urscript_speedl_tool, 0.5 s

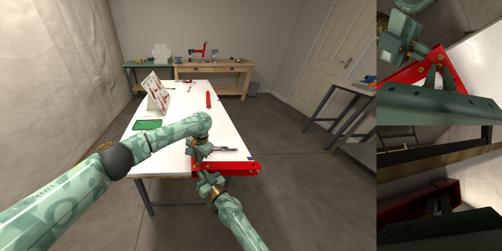R 45 495 367, -49 -1 87, -87 0 -49, 10. L 44 459 379, 0 100 0, -74 0 68, 17. Base. Head 0 35. Camera 531, 0 57 82, 100 0 0

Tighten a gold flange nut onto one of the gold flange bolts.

speedl(in_tool([0.000, 0.000, 0.000, 0.00, 0.00, 0.00]), a=5) # right
rq_move(255) # right
speedl(in_tool([0.005, 0.009, -0.001, 0.00, -0.01, -2.07]), a=5) # left
rq_move(216) # left
set_base([0.000, 0.000, 0.000])
set_head([0.00, 0.00])
